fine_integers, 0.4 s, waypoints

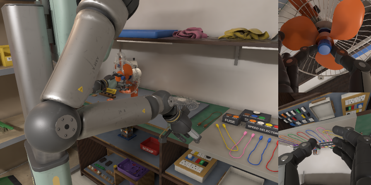R 350 -280 947, 64 0 -77, 0 100 0, 29, tips 0 -24 145, 23 23 147, 0 22 147, -23 23 147. L 463 430 1019, 96 28 2, -22 69 70, 19, tips 0 19 144, 23 -79 144, 0 -18 146, -23 -78 145. Base. Camera -213 -765 1369, 53 79 -31, 82 -57 -2
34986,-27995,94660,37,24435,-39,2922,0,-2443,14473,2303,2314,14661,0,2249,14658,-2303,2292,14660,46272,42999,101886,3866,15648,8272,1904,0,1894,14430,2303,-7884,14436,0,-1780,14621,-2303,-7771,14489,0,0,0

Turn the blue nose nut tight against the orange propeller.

35022,-27950,94663,34,24447,-50,2984,0,-2449,14460,2303,2308,14656,0,2204,14648,-2303,2312,14600,46372,43105,101827,8902,14598,12877,437,0,-419,13391,2303,-7763,14501,0,1711,12730,-2303,-7754,14495,-11,2,3
